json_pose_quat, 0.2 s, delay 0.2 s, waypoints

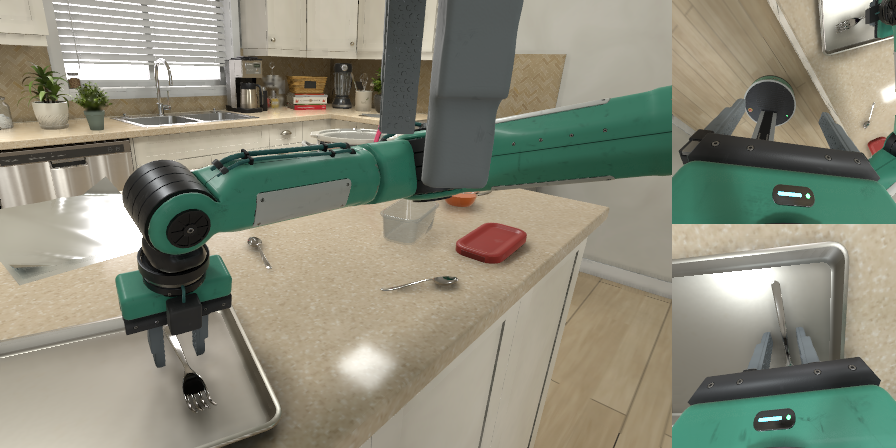R 713 -305 20, 14 -23 -96, -86 -51 0, 36. L 496 -71 325, 0 0 -100, 0 -100 0, 110. Camera 540 127 351, -3 -93 -35, -100 2 3
{"right": {"position": [0.713, -0.305, 0.020], "rotation": [0.067, 0.860, -0.492, 0.120], "gripper": 0.036}, "left": {"position": [0.496, -0.071, 0.325], "rotation": [0.001, -1.000, 0.000, 0.001], "gripper": 0.110}}

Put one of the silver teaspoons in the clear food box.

{"right": {"position": [0.713, -0.325, 0.060], "rotation": [0.067, 0.861, -0.491, 0.119], "gripper": 0.041}}
